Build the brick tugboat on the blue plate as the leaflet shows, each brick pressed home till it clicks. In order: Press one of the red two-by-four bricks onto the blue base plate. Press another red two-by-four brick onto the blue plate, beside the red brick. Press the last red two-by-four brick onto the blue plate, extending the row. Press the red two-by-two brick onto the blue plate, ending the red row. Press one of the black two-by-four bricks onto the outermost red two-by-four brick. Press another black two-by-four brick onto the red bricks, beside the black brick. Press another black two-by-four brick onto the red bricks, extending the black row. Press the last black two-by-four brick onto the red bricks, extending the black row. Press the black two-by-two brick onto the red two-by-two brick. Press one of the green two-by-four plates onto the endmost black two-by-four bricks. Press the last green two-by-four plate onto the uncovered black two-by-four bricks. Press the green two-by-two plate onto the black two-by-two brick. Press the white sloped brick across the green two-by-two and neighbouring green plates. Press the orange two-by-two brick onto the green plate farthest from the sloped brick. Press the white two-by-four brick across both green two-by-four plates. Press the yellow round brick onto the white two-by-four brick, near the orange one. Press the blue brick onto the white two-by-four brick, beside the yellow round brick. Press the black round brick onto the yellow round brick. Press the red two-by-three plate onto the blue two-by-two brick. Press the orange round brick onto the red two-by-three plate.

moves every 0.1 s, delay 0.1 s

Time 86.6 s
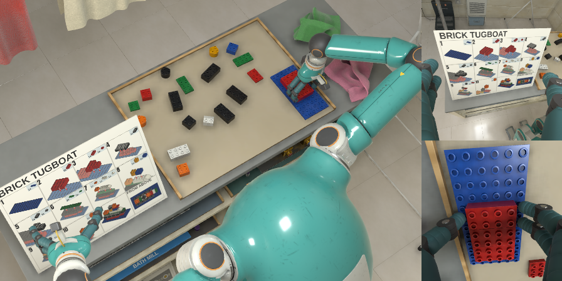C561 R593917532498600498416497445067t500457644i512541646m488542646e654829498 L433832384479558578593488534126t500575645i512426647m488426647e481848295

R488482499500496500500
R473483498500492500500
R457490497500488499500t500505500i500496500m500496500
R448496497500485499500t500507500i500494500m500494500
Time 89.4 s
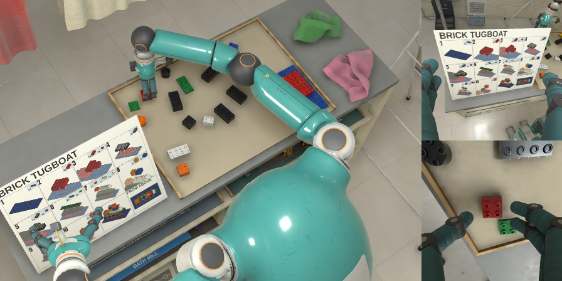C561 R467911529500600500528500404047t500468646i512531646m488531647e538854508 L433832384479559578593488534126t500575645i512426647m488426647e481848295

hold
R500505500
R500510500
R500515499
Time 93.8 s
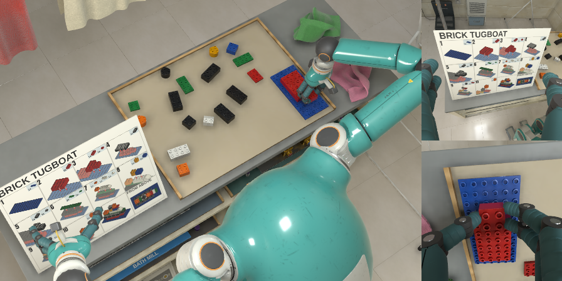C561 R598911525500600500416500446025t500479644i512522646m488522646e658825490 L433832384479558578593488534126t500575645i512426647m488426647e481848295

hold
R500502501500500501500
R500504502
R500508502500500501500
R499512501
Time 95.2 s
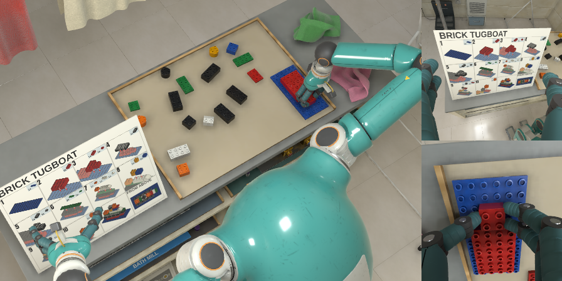C561 R598917525499600500416499446025t500479644i512522646m488522646e657826492 L433832384479558578593488534126t500575645i512426647m488426647e481848295

R500509501
R500509501499500501500
R500510501
hold
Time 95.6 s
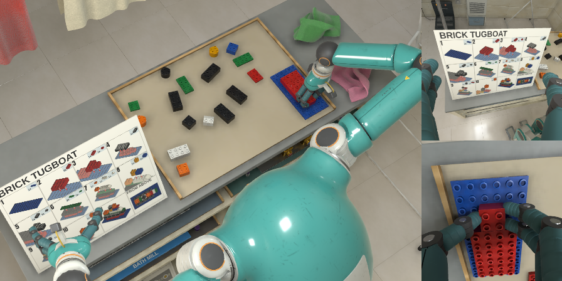C561 R598918525497600498416496445025t500480644i512521646m488522646e657826493 L433832383479558578593488534126t500575645i512426647m488426647e481848295

R500510500
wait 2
R500503500t500514495i500489497m500489497
R500497500t500501500i500499500m500499500
R500497500t500499500i500501500m500501500
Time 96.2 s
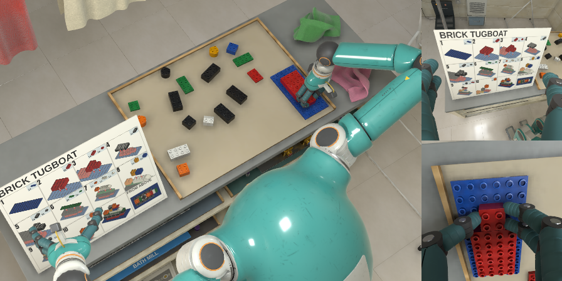C561 R598918525497600498416496446026t500479644i512522646m488522646e657826492 L433832384479558578593488534126t500575645i512426647m488426647e481848295

R500497500t500498500i500502500m500502500
Rt500498500
hold
hold
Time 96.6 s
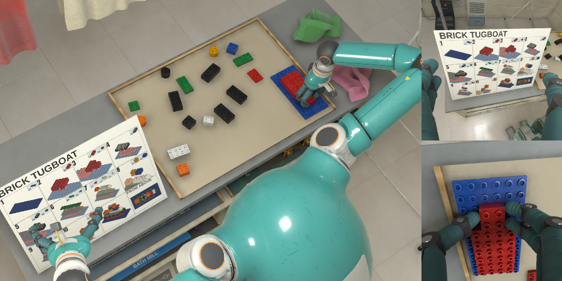C561 R598917525497600498416496446031t500476645i512524646m488525647e657826492 L433832384479558578593488534126t500575645i512426647m488426647e481848295

R495491500500502501500t500497500i500503500m500503500
R489482501500506500500t500488500i500512500m500513500
R476483501500515499500t500479501i500521500m500523500
R463489501500524499500t500480501i500519500m500520500
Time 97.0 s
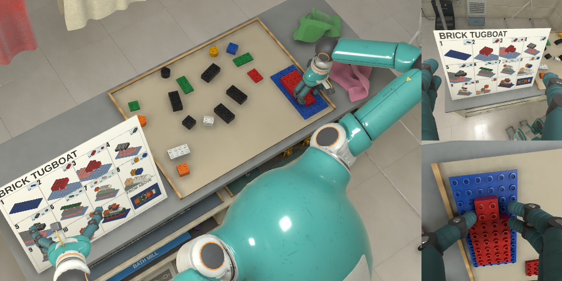C561 R595912526497600498413496451046t500469645i512531647m488532647e657826492 L433832384479558578593488534126t500575645i512426647m488426647e481848295

R455495502500529500500m500512500
R454499502500530500500i500506500
R453500502500530499500
R453500502500530499500
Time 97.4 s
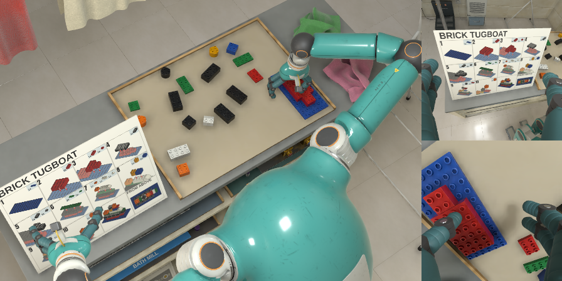C561 R576910528497600500400497491078t500452646i512547647m488547647e649832505 L433832384479559578593488534126t500575645i512426647m488426647e481848295

R453500502499530499500
R454500502499530500500e459517527
R455500502500530500500
R457500502500528499500
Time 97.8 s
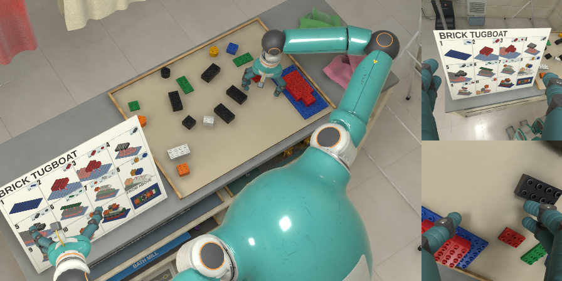C561 R556910530499600500406499534078t500452646i512547647m488547647e633841520 L433832384479559578593488534126t500575645i512426647m488426647e481848295

R463501501500524499500
R470501501500519500500
R480502501500513500500
R487503501500508500500
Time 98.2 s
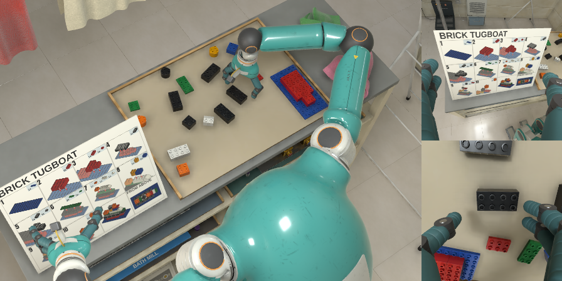C561 R541911531500600500422500563078t500452646i512547647m488547647e617846527 L433832384479559578593488534126t500575645i512426647m488426647e481848295

R493503500500504500500
hold
hold
hold
R501505498
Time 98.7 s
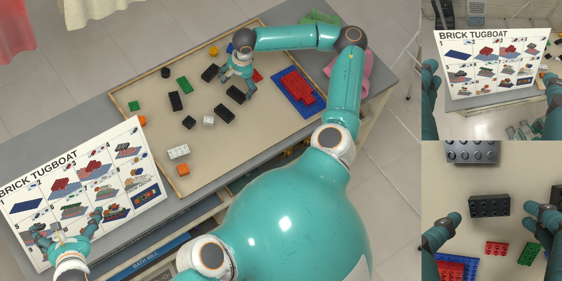C561 R539912531500600500426500567078t500452646i512547647m488547647e613847529 L433832384479558578593488534126t500575645i512426647m488426647e481848295

R501511497
R501516498500499500500
R500517500t500504500i500496500m500496500
R500515500t500512500i500488500m500488500
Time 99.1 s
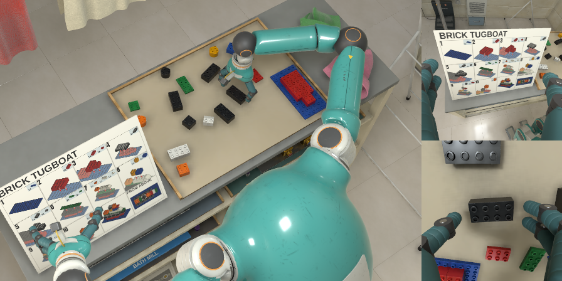C561 R539916530500600500425500566078t500452646i512547647m488547647e613849529 L433832384479558578593488534126t500575645i512426647m488426647e481848295

R500510500
R500505500t500510500i500489500m500489500
R500502500t500506499i500495499m500495499
Rt500518496i500487498m500487498
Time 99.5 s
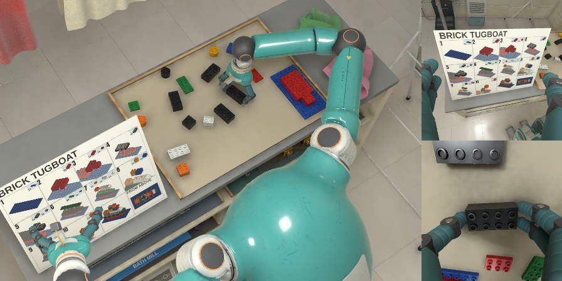C561 R539920530500600500425500566060t500461646i512538647m488538647e613850529 L433832384479558578593488534126t500575645i512426647m488426647e481848295

Rt500529491i500479495m500479495
R501499500t500529491i500478495m500478495
R501490500t500531491i500475495m500475495
R504480502500498500500
R513476506500489500500
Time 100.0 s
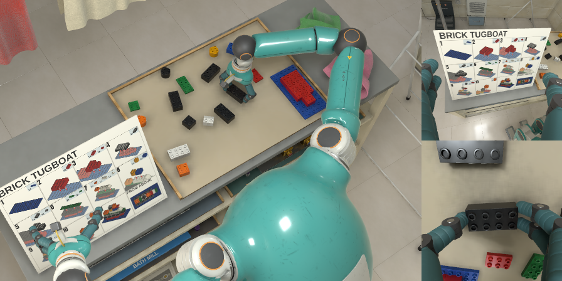C561 R540916530500600500424500565057t500463645i512538646m488538647e614849529 L433832384479558578593488534126t500575645i512426647m488426647e481848295

R521478510500478500500
R528485513500472500500
R532493515500470500500
R533498516500470500500
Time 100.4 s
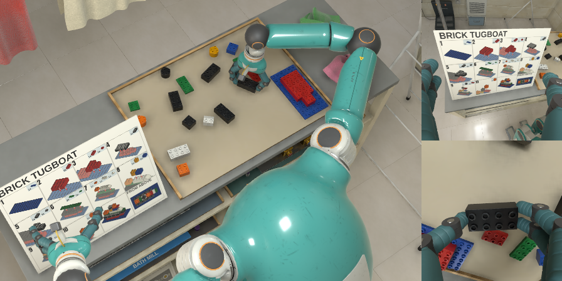C561 R549910534500600500408500539057t500463645i512538646m488538647e621845526 L433832384479558578593488534126t500575645i512426647m488426647e481848295

R533500516500471500500
R533501516500471500500
R533500517500471500500
R534500517500470500500
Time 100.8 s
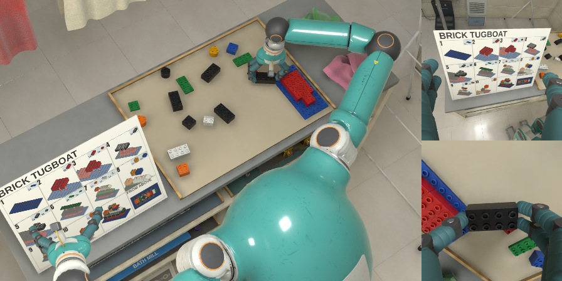C561 R564909541500600500400500496057t500463645i512538646m488538647e633841520 L433832384479558578593488534126t500575645i512426647m488426647e481848295

R533500516501471500500
R530500514501473500500
R525501512501477499500
R519502509500483499500
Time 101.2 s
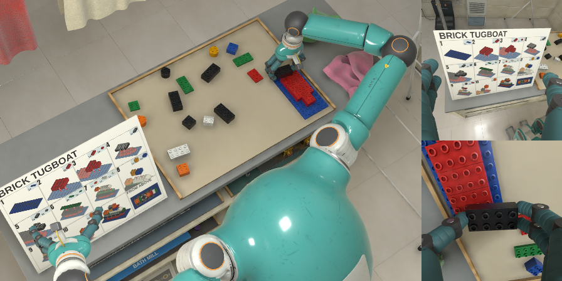C561 R578909547500600500410500457057t500463645i512538646m488538647e642837513 L433832384479558578593488534126t500575645i512426647m488426647e481848295

R513503506500489500500
R507502503500495500500
hold
hold
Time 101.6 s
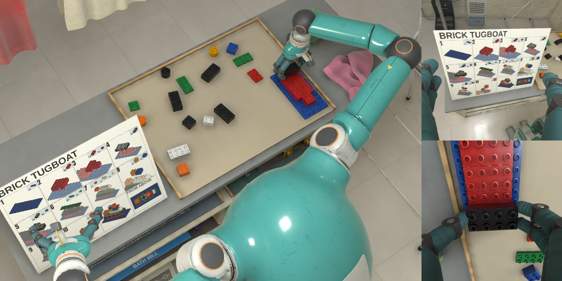C561 R583910549500600500417500445057t500463645i512538646m488538647e644835510 L433832384479558578593488534126t500575645i512426647m488426647e481848295

hold
R500502502
R501504503
R501505502
R500504501
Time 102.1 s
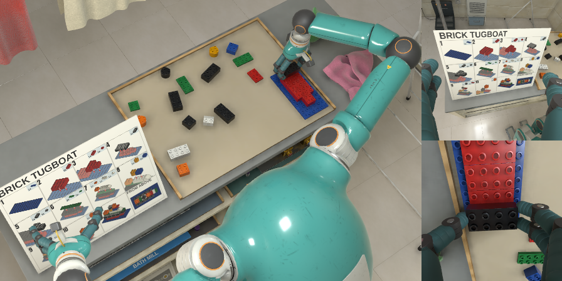C561 R583911549500600500417500445057t500463645i512538646m488538647e644835511 L433832384479558578593488534126t500575645i512426647m488426647e481848295

R499503500
R500503500
R500503499500499500500
hold
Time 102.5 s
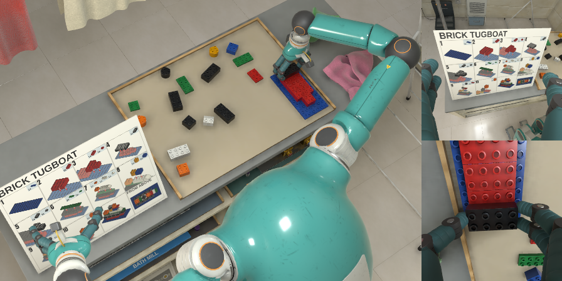C561 R583913549500600500417500445057t500463645i512538646m488538647e644836511 L433832384479558578593488534126t500575645i512426647m488426647e481848295

R500501500
hold
hold
R501504500500500501500
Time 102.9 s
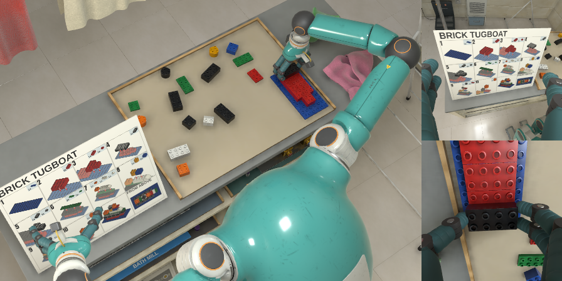C561 R583913549500600500417500444057t500463645i512538646m488537647e644836511 L433832384479558578593488534126t500575645i512426647m488426647e481848295

R501507500500500503500
R501509500500500503500
R501510499500500502500
R501509500
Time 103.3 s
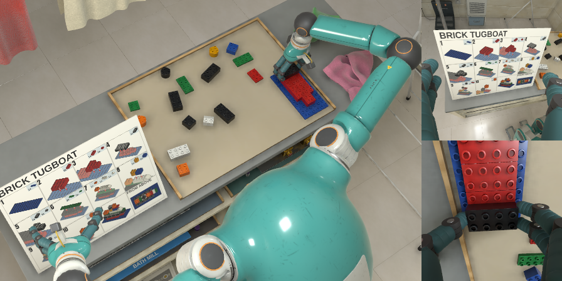C561 R583914549497600501417498445057t500463645i512538646m488538647e645835510 L433832384479558578593488534126t500575645i512426647m488426647e481848295

hold
R500509500
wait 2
R501504499t500516497i500487498m500487498
R501499499t500499500i500499500m500499500
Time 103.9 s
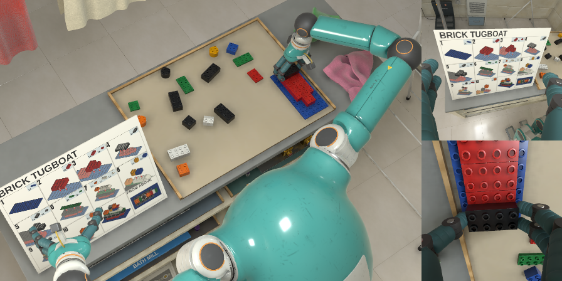C561 R583914549497600501417498445057t500464645i512538646m488538647e645835510 L433832383479558578593488534126t500575645i512426647m488426647e481848295

Rt500499500i500501500m500501500
Rt500498500i500502500m500502500
R501499500t500497500i500503500m500503500
R500499500t500497500i500504500m500504500
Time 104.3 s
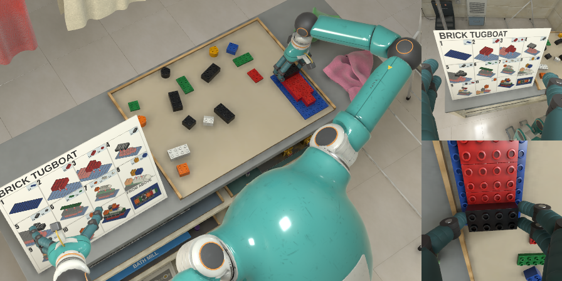C561 R583914549496600500417497445063t500461645i512540646m488540647e645835510 L433832384479558578593488534126t500575645i512426647m488426647e481848295

Ri500503500
R499498500t500496500i500503500m500503500
R498489500t500493500i500505500m500505500
R493480498500498500500i500504500
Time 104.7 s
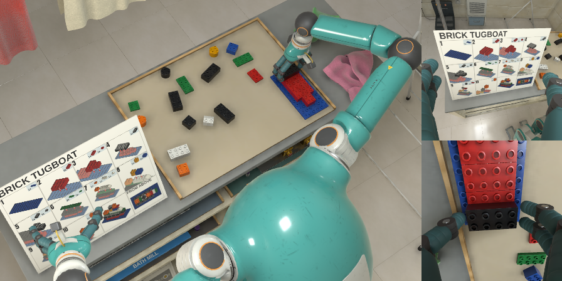C561 R583913549496600500417497445070t500457645i512544646m488544647e645835510 L433832384479558578593488534126t500575645i512426647m488426647e481848295

R479480493500491500500
R464486488500485500500
R455494486500482499500
R452500485500480499500e467515524
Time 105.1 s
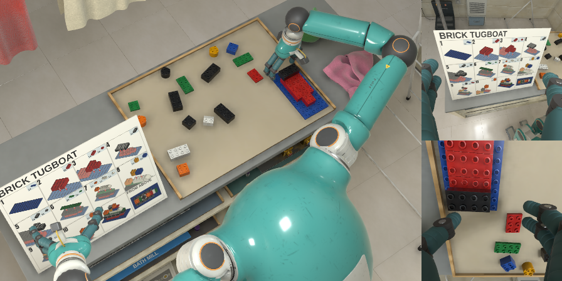C561 R572905546496600500426497433078t500452645i512547646m488547647e642836513 L433832384479558578593488534126t500575645i512426647m488426647e481848295

R451503484500480500500e462514523
R450503484501480500500e459514521
R450504483500480500500e457515519
R451503484500480500500e455513516
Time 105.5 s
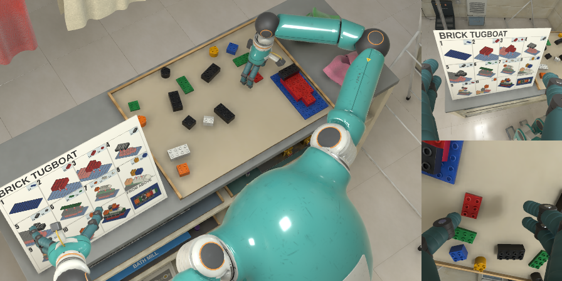C561 R550907540498600499449498414078t500452645i512547646m488547647e627843523 L433832384479559578593488534126t500575645i512426647m488426647e481848295

R451503484500480500500
R451504484501481499500
R451503484501481500500
R451504484500480500500
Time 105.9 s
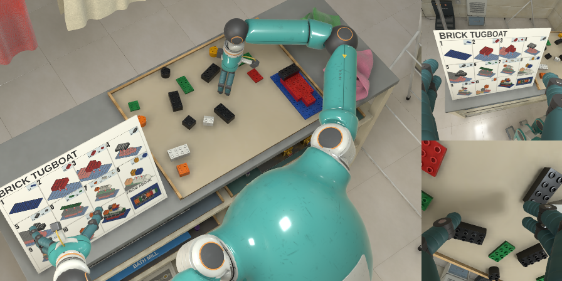C561 R526908534499600499480499402078t500452645i512547646m488547647e601850531 L433832384479559578593488534126t500575645i512426647m488426647e481848295

R451504484500480500500
R451504484501481500500e450505495
R454503484501481500500
R457503486501483500500
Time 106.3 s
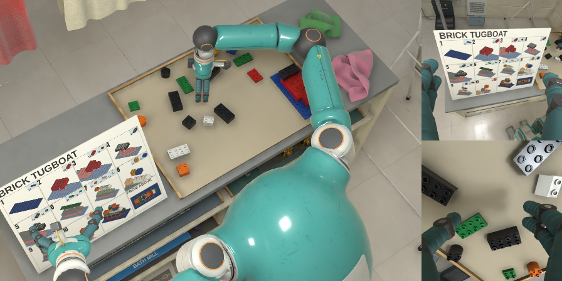C561 R508909529500600499506499400078t500452645i512547646m488547647e585853530 L433832384479559578593488534126t500575645i512426647m488426647e481848295

R465504488501486501500
R472503491500489501500
R480504494500492501500
R487504496500495500500
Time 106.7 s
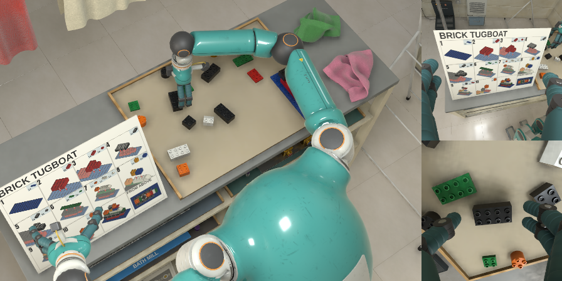C561 R493911525500600499525499403078t500452645i512547646m488547647e569855527 L433832384479559578593488534126t500575645i512426647m488426647e481848295

R494502498
hold
hold
R500505500501500501500
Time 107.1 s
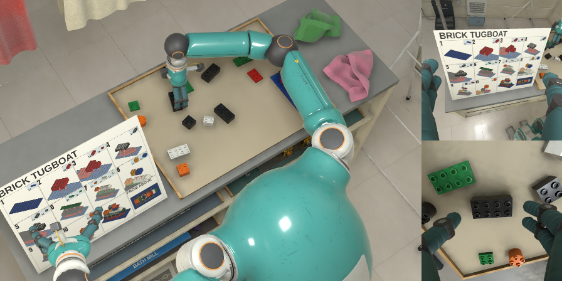C561 R491912524500600499528499404078t500452645i512547646m488547647e565855525 L433832384479558578593488534126t500575645i512426647m488426647e481848295

R500511500
R500516500500499500500
R500518500t500505501i500496500m500496500
R500515500500500500500t500513501i500488500m500488500
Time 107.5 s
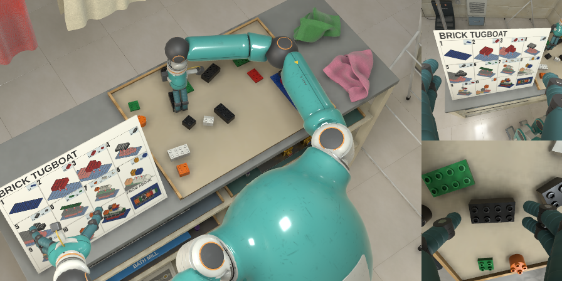C561 R491917524500600500529500404078t500452645i512547646m488547647e566857526 L433832384479558578593488534126t500575645i512426647m488426647e481848295

R500510500i500488500
R500505500t500510500i500489500m500489500
Rt500506498i500495499m500495499
Rt500518496i500487498m500487498
Rt500529492i500479496m500479496
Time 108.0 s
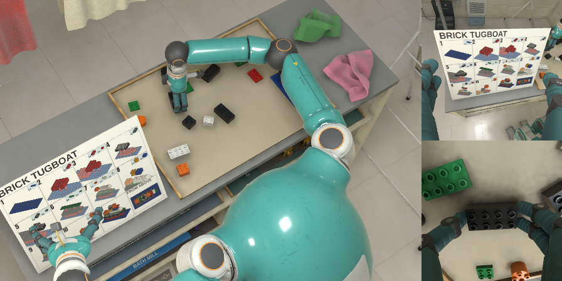C561 R491920524500600500529500404060t500461646i512538646m488538647e566860525 L433832384479558578593488534126t500575645i512426647m488426647e481848295

R501499501t500529492i500478496m500478496
R502489501t500531491i500475495m500475495e502491501
R506478501500502500500e505485502
R519473504500508500500
R534475508500515500500
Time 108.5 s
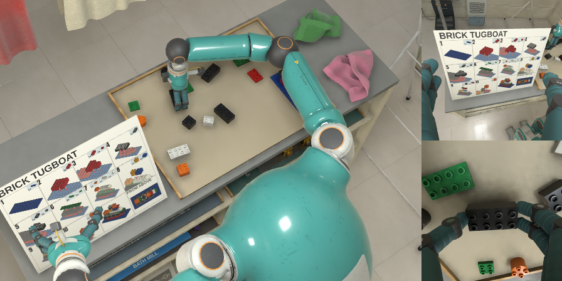C561 R492916524500600500528500404057t500463645i512537646m488537647e567857526 L433832384479558578593488534126t500575645i512426647m488426647e481848295

R546485512500519500500
R551492512500520500500
R553496512499520499500
R553496512499520499500e552489504
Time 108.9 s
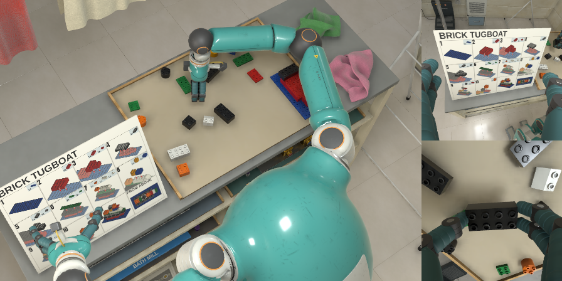C561 R510908528499600501503501400057t500463645i512537646m488537647e585852530 L433832384479558578593488534126t500575645i512426647m488426647e481848295

R552497513500520499500
R552497513500520500500
R552497513499520500500
R553497513499520499500
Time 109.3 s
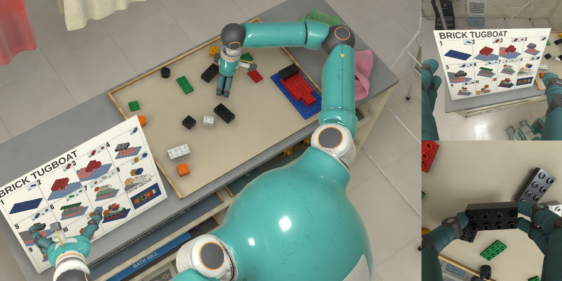C561 R535907532499600501469500405057t500463645i512537646m488537647e613847528 L433832384479558578593488534126t500575645i512426647m488426647e481848295

R552496513500520499500
R552496512500521499500
R552497512500521500500
R552497513500520500500
